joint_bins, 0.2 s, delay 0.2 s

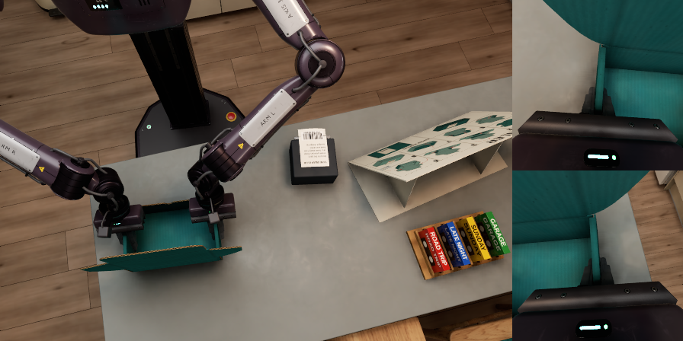R joints 51 36 -86 90 -33 -50 113, 549 -117 33, 54 0 -84, 0 -100 0, 9. L joints 60 34 -97 89 -35 -47 123, 551 113 33, 54 0 -84, 0 -100 0, 9. Torso joints 820. Base. Camera 741 189 1075, -32 4 -95, 13 99 0

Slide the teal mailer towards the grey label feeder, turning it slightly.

128 128 128 129 128 127 128 15 128 129 128 129 129 128 128 15 128 125 136 125
